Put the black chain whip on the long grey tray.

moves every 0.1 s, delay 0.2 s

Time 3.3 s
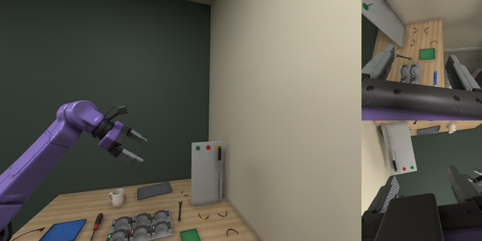C504 R582553288458546578411498454094e626576180 L467536356570561537513540409094e394570301

hold
R499500501501500499500
R498501504502500497500
R495503508505499494500
R492506514507498490500
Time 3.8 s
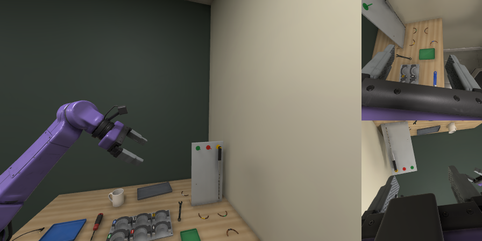C504 R582553288458546579411499454094e626576180 L467536356570561537513540409094e394570301

R488509521511498485500
R485511528515498481500e502494512
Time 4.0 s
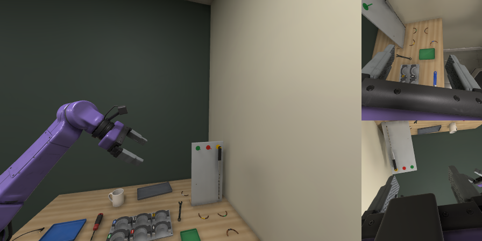C504 R580554290460545580412505453094e626575180 L467536356570561537513540409094e394570301

R482513534518498476500e502490515
R480514537519497473500
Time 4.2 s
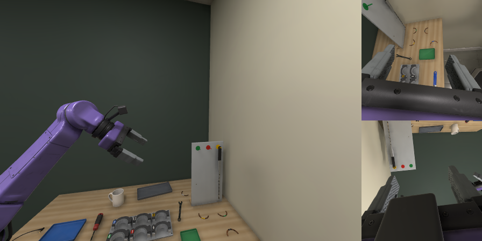C504 R579555293462544582413513453094e626574182 L467536356570561537513540409094e394570301

R480514538519497471500
R480514538519497470500
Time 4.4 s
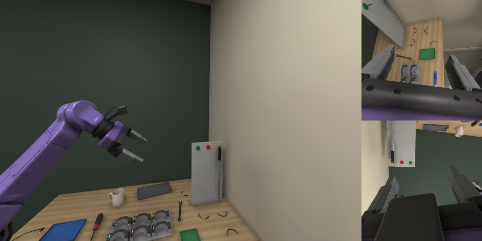C504 R576557298467540585416529454094e627572185 L467536356570561537513540409094e394570301

R481514538518498470500
R481513538518498469500
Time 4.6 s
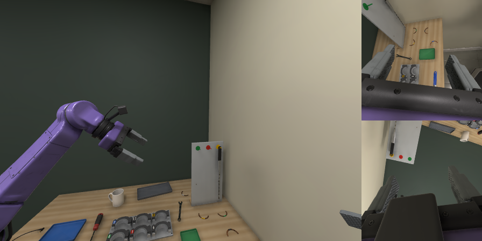C504 R573559305472536589423547457094e627569188 L467536356570561537513540409094e394570301

R482513538516498468500
R483513537516499468500
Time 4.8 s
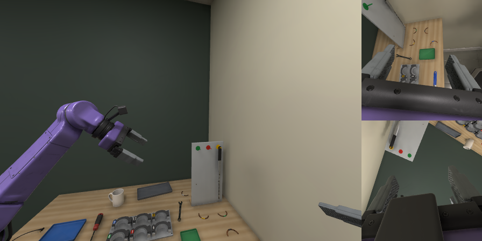C504 R570562311477531592433564461094e626564193 L467536356570561537513540409094e394570301

R485512537515499467500
R486512536514500467500
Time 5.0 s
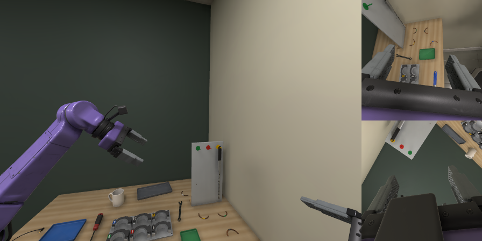C504 R567564317481527594446578467094e625560198 L467536356570561537513540409094e394570301

R488511536513500467500
R490511535511501466500
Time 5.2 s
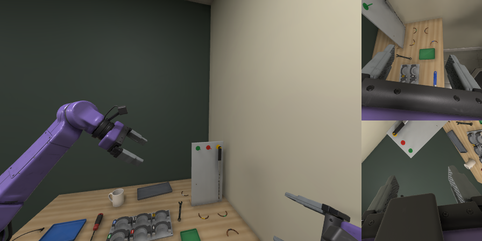C504 R564566323485522596462589474094e623556205 L467536356570561537513540409094e394570301

R492510534510501466500
R494510534509501465500
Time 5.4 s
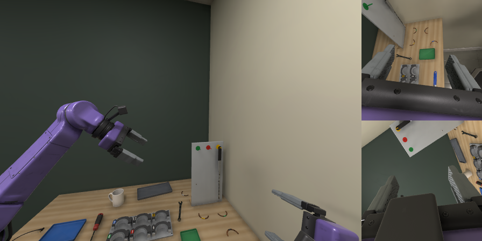C504 R562568329488518598479596480094e621553211 L467536356570561537513540409094e394570301

R496509533507501465500
R499508532506502465500
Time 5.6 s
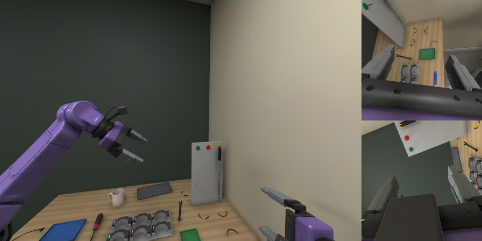C504 R561570336492514599503599487094e618550217 L467536356570561537513540409094e394570301

R501507531504502465500
R504506529502502464500
